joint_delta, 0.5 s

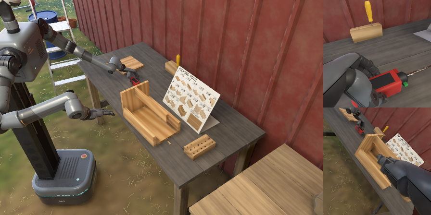R joints -3 62 4 115 86 -71 -37, 485 -349 1085, 1 0 -100, 57 82 0, 28, tips 58 103 74, 33 143 97, 6 153 102, -22 144 97. L joints 15 39 -33 58 27 -17 68, 617 413 825, 25 -38 -89, -82 -57 1, 35, tips 17 -20 124, 26 -72 124, 6 -72 124, -15 -71 121. Torso joints 837. Base. Camera 825 -1329 2048, 0 76 -66, 100 -2 -1

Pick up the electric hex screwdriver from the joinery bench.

R501500499499500500499500t500500499i500500500r500500500 L455578531664502408538485t507448473i497533487m500518494r501509498 B500500500
